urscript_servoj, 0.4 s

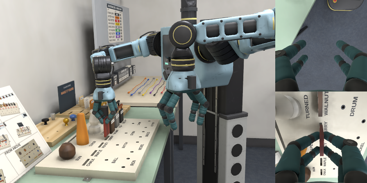R joints 75 41 -87 119 -102 89 113, 379 -98 908, -1 1 -100, -82 57 1, 1, tips 18 -7 130, 19 10 131, -19 10 130, -19 -8 130. L joints 49 109 -44 137 -77 85 -147, 303 361 1013, 0 0 -100, -100 0 0, 60, tips 18 38 131, 19 -38 131, -19 -38 131, -19 38 131. Torso joints 704. Base. Camera 688 984 1238, -38 -91 -19, -92 39 -4
servoj([1.3141, 0.7073, -1.5159, 2.0740, -1.7845, 1.5595, 1.9724]) # right
rq_move(252) # right
set_thumb([0.018, -0.007, 0.130]) # right
set_index([0.019, 0.010, 0.131]) # right
set_middle([-0.019, 0.010, 0.130]) # right
set_ring([-0.019, -0.008, 0.130]) # right
servoj([0.8494, 1.8997, -0.7704, 2.3908, -1.3440, 1.4856, -2.5668]) # left
rq_move(118) # left
set_thumb([0.018, 0.038, 0.131]) # left
set_index([0.019, -0.038, 0.131]) # left
set_middle([-0.019, -0.038, 0.131]) # left
set_ring([-0.019, 0.038, 0.131]) # left
set_torso([0.704])
set_base([0.000, 0.000, 0.0000])

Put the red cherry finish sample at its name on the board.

servoj([1.3100, 0.7135, -1.5187, 2.0784, -1.7906, 1.5537, 1.9715]) # right
rq_move(255) # right
set_thumb([0.019, 0.015, 0.117]) # right
set_index([0.019, -0.026, 0.105]) # right
set_middle([-0.020, -0.025, 0.105]) # right
set_ring([-0.019, 0.025, 0.106]) # right
set_index([0.019, -0.039, 0.131]) # left
set_base([0.000, 0.000, 0.0001])
